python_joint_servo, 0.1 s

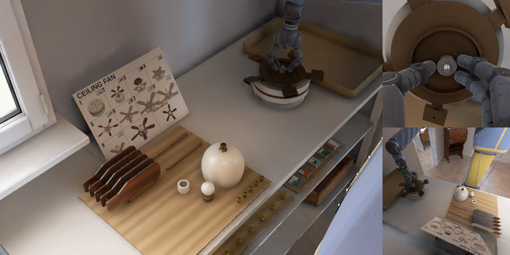R joints 78 61 -90 68 -76 -1 76, 802 -696 941, 4 2 -100, 94 35 4, 33, tips 0 -29 177, 15 27 178, -15 25 178. Torso joints 849. Base. Camera -21 677 1996, 53 -53 -66, -72 -69 -3
arm.servo_j([1.363, 1.069, -1.563, 1.183, -1.329, -0.016, 1.324])
arm.gripper.move(0.033)
arm.move_thumb(0.000, -0.029, 0.177)
arm.move_index(0.015, 0.027, 0.178)
arm.move_middle(-0.015, 0.025, 0.178)
torso.move(0.849)
base.move(0.000, 0.000, 0.000)

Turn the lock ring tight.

arm.servo_j([1.396, 1.060, -1.617, 1.165, -1.323, 0.024, 0.920])
arm.move_thumb(0.000, -0.030, 0.177)
arm.move_middle(-0.015, 0.026, 0.178)
torso.move(0.847)
